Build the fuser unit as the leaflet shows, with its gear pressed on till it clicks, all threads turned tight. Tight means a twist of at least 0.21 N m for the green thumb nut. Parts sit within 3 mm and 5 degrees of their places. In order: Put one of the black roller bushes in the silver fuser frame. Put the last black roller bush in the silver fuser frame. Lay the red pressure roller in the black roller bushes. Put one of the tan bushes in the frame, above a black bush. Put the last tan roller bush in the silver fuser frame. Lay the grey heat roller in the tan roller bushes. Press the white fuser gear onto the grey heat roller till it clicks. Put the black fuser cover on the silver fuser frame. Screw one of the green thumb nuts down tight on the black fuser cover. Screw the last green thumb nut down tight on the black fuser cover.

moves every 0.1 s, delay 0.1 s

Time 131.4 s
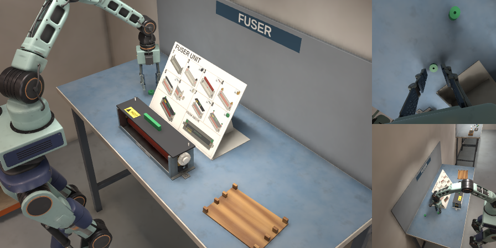C537 R457743637500600498599501515045e398620601

R500511500500500500500
R500505501
hold
R500500500
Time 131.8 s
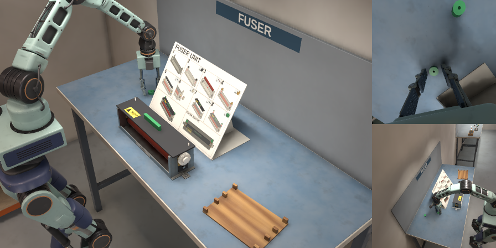C537 R457747637500600499599500516045e399622602

R500500500500500500472
hold
hold
hold
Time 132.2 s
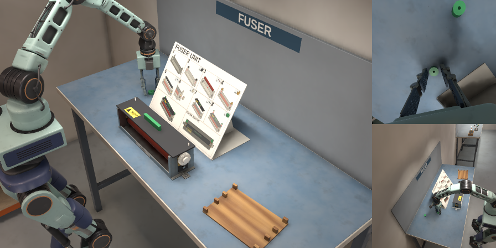C537 R457747637500600499599500516033e399622602

hold
hold
hold
hold
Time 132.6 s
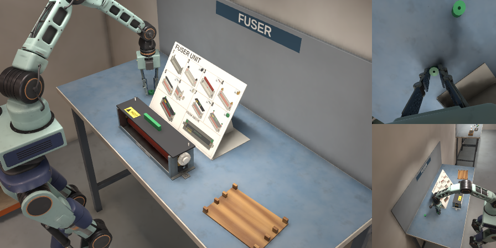C537 R457747637500600499599500516026e399622602

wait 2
R500489499500498500500e496495498
R500478498500494500500e493489494
R499472493500489500500
R498471488500485500500
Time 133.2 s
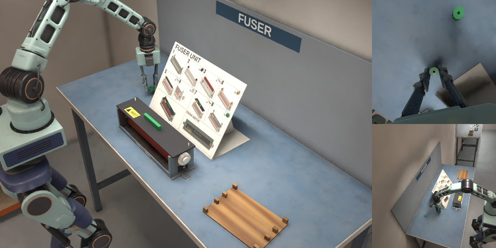C537 R457741637500600499598500522026e398620600

R497473484500483500500
R496475481500483500500
R495478479499483501500
R495480478499483501500
